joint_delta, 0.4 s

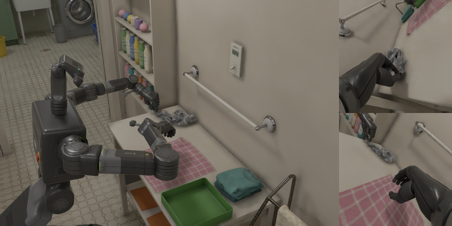R joints 93 30 -94 114 34 -55 67, 524 30 841, 25 17 -95, 78 54 30, 30, tips 16 24 124, 21 69 126, 4 70 126, -13 70 122, -28 72 109. L joints 75 50 -63 40 131 -68 -97, 644 407 780, 31 -22 -92, -38 86 -34, 0, tips 16 -40 123, 16 -54 124, 6 -45 63, -10 -43 56, -22 -42 51. Torso joints 182. Base. Camera -72 -1310 1841, 37 78 -50, 90 -44 -2

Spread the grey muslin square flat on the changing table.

Rt500500500i500500500m500500500r500500500l500499500 L515564471635447570637500t503474488i505526487m500500500r500500500l500500500 B500500500
